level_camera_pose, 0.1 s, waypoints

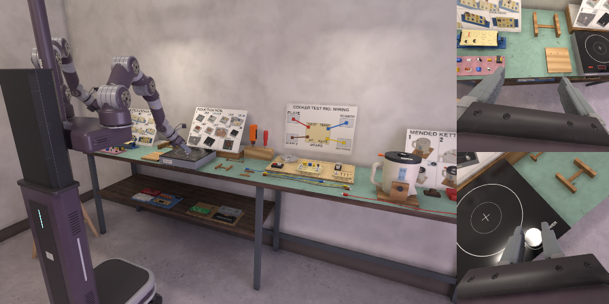R -252 465 1552, 54 76 36, 55 0 -83, 31. L -764 261 1667, 44 71 55, 79 -1 -61, 94. Base. Camera 575, 0 29 96, 100 1 0
R437616638554576536555500417031 L309565667544571555579499439094 B500500500

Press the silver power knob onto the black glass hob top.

R437617638554577536555500417000 L309565667543572554579499438094 B499501500
